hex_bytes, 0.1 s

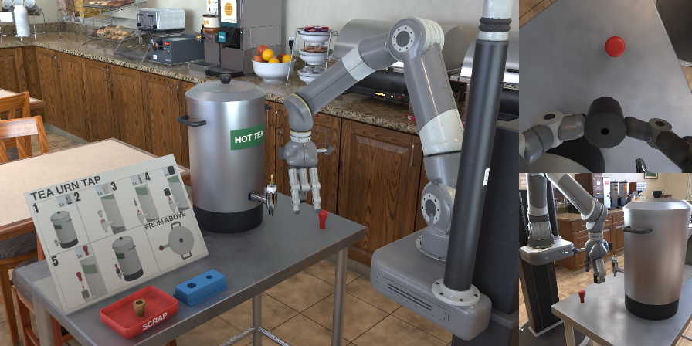R 118 645 1536, -1 100 1, 17 1 -98, 35, tips 0 -31 157, 30 107 170, 0 27 159, -30 104 172. Camera 759, 0 35 94, 100 0 0

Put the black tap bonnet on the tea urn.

7BC8356F57F68047F2DE48008008008007D68178008008008007F4802
